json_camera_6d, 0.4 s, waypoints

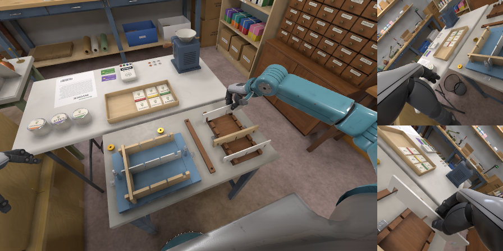R 181 -80 676, 0 61 79, -43 -71 55, 0, tips 15 40 124, 23 54 125, 6 54 125. L -418 141 402, -1 62 79, 3 79 -62, 96, tips 15 12 123, 21 -106 124, 4 -106 125. Base. Camera 621, 0 -62 -79
{"right": {"position": [0.181, -0.080, 0.676], "rotation": [-0.901, 0.344, -0.265, -0.434, -0.710, 0.554], "gripper": 0.000, "thumb": [0.015, 0.040, 0.124], "index": [0.023, 0.054, 0.125], "middle": [0.006, 0.054, 0.125]}, "left": {"position": [-0.418, 0.141, 0.402], "rotation": [1.000, -0.016, 0.020, 0.025, 0.788, -0.616], "gripper": 0.096, "thumb": [0.015, 0.012, 0.123], "index": [0.021, -0.106, 0.124], "middle": [0.004, -0.106, 0.125]}, "base": [0.000, 0.000, 0.000]}

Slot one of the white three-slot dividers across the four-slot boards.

{"right": {"position": [0.078, -0.044, 0.628], "rotation": [-0.631, 0.606, -0.485, -0.776, -0.496, 0.389], "gripper": 0.000, "thumb": [0.017, 0.057, 0.117], "index": [0.022, 0.046, 0.122], "middle": [0.006, 0.046, 0.121]}, "left": {"position": [-0.418, 0.141, 0.402], "rotation": [1.000, -0.016, 0.020, 0.025, 0.788, -0.616], "gripper": 0.096, "thumb": [0.015, 0.012, 0.123], "index": [0.021, -0.106, 0.124], "middle": [0.004, -0.106, 0.125]}, "base": [0.000, 0.000, 0.000]}
